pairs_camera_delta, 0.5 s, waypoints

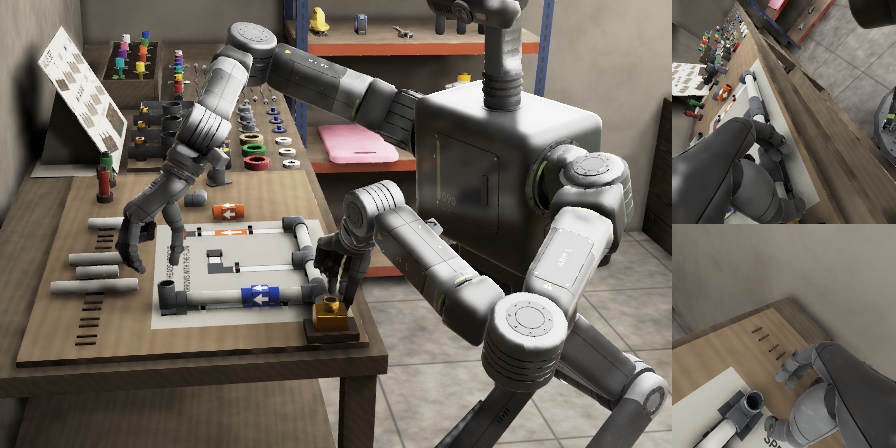R -288 59 1466, 5 96 27, -87 17 -47, 42, tips 15 18 125, 24 75 125, 7 75 126, -10 41 66, -21 40 59. L 9 116 1487, -23 91 35, 16 38 -91, 52, tips 14 -13 125, 24 -80 126, 6 -80 126, -10 -40 66, -22 -39 59. Base. Camera 1571, 2 -92 -38

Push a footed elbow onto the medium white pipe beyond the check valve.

R: position x=-11 y=-2 z=+3 rotation rx=-0.7 ry=-31.8 rz=-14.8 grip=+1 thumb thumb_x=+0 thumb_y=+0 thumb_z=+0 index index_x=+0 index_y=+0 index_z=+0 middle middle_x=+0 middle_y=+0 middle_z=+0 ring ring_x=+0 ring_y=+0 ring_z=+0 little little_x=+0 little_y=+0 little_z=+0 | L: position x=+0 y=+0 z=+0 rotation rx=+0.0 ry=-0.1 rz=+0.0 grip=+1 thumb thumb_x=+0 thumb_y=+0 thumb_z=+0 index index_x=+0 index_y=+0 index_z=+0 middle middle_x=+0 middle_y=+0 middle_z=+0 ring ring_x=+0 ring_y=-1 ring_z=-1 little little_x=+0 little_y=+0 little_z=+0 | base forward=+0 left=+0 turn_left=+0.0
